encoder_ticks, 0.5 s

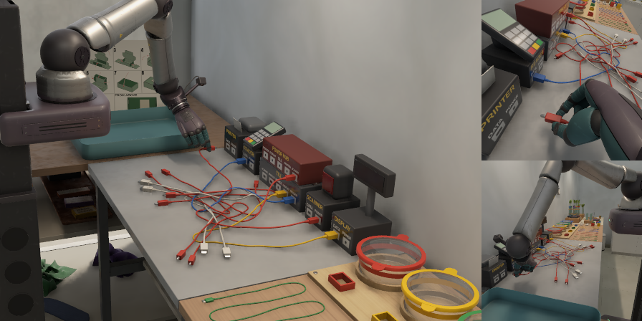R joints -33 75 17 73 115 -69 8, 533 249 48, 42 -3 -91, -6 -100 0, 1, tips 15 35 124, 16 57 125, 6 45 63, -10 43 56, -22 42 51. Torso joints 810. Base. Camera -266 -1655 799, 41 84 -36, 91 -42 4
1668,2904,2240,2882,3351,1259,2136,1,15,35,124,16,57,125,6,45,63,-10,43,56,-22,42,51,810,0,0,2048

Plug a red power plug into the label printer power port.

1673,2918,2238,2857,3350,1258,2121,0,18,50,119,18,41,119,6,45,63,-11,43,56,-22,42,51,810,0,0,2048
